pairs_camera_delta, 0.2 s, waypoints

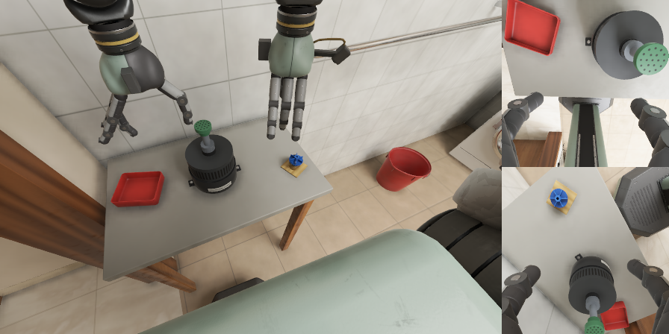R 73 -133 433, 1 60 80, -12 79 -60, 94, tips 0 -59 145, 23 103 129, 0 53 147, -23 103 129. L -193 -91 408, 0 61 79, 94 -26 20, 95, tips 0 59 146, 23 -99 133, 0 -53 147, -23 -99 133. Base. Camera 558, 0 -61 -79

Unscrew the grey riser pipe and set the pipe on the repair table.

R: position x=+0 y=+0 z=+0 grip=-15 thumb thumb_x=+0 thumb_y=+6 thumb_z=+0 index index_x=+0 index_y=+0 index_z=-1 middle middle_x=+0 middle_y=-11 middle_z=+0 ring ring_x=+0 ring_y=+0 ring_z=-1 | L: position x=+5 y=-6 z=+4 rotation rx=+0.1 ry=+0.0 rz=+0.0 grip=-15 thumb thumb_x=+0 thumb_y=-7 thumb_z=-1 index index_x=+0 index_y=-4 index_z=-3 middle middle_x=+0 middle_y=+11 middle_z=+0 ring ring_x=+0 ring_y=-3 ring_z=-3 | base forward=+0 left=+0 turn_left=+0.0
